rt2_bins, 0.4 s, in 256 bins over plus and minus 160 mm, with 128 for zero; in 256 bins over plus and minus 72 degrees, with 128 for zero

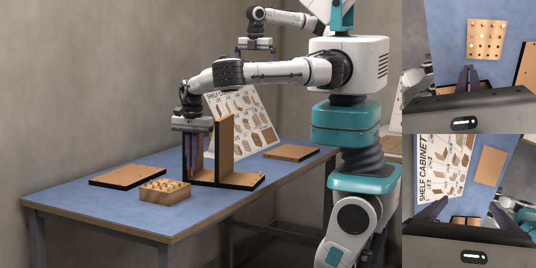R 466 -251 325, 0 0 -100, -100 0 0, 128. L 474 272 98, 1 0 -100, 100 9 1, 6. Base. Camera -392 1943 605, 44 -88 -21, -89 -45 0

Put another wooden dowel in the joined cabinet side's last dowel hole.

0 128 128 128 128 128 128 1 48 84 128 128 128 128 255 128 128 128
